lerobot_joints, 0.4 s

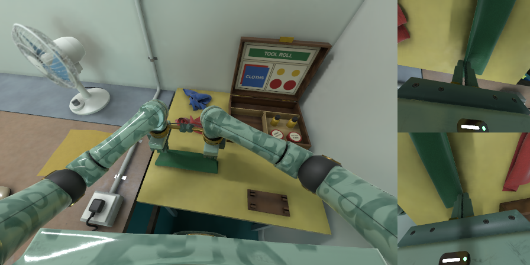R joints 50 12 -67 88 85 -119 21, 428 -28 822, 0 0 -100, 99 -10 0, 2. L joints 37 22 -44 96 84 -130 -5, 443 156 822, -1 1 -100, -99 11 1, 7. Torso joints 354. Base. Head 3 54. Camera 133 4 1380, 58 3 -81, 5 -100 0
{"right_j1.pos": 50.1, "right_j2.pos": 11.7, "right_j3.pos": -66.9, "right_j4.pos": 88.3, "right_j5.pos": 84.9, "right_j6.pos": -119.3, "right_j7.pos": 20.6, "right_grip.pos": 2, "left_j1.pos": 36.7, "left_j2.pos": 22.0, "left_j3.pos": -43.9, "left_j4.pos": 95.8, "left_j5.pos": 84.4, "left_j6.pos": -130.4, "left_j7.pos": -4.9, "left_grip.pos": 6, "t1.pos": 354.0, "forward.pos": 0.0, "left.pos": 0.0, "turn_left.pos": 0.0, "pan.pos": 2.9, "tilt.pos": 54.4}

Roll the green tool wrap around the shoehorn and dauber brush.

{"right_j1.pos": 50.1, "right_j2.pos": 11.6, "right_j3.pos": -66.8, "right_j4.pos": 87.7, "right_j5.pos": 84.3, "right_j6.pos": -118.7, "right_j7.pos": 19.9, "right_grip.pos": 0, "left_j1.pos": 36.7, "left_j2.pos": 21.8, "left_j3.pos": -43.9, "left_j4.pos": 95.4, "left_j5.pos": 83.7, "left_j6.pos": -129.9, "left_j7.pos": -5.5, "left_grip.pos": 6, "t1.pos": 354.0, "forward.pos": 0.0, "left.pos": 0.1, "turn_left.pos": 0.0, "pan.pos": 3.1, "tilt.pos": 54.4}
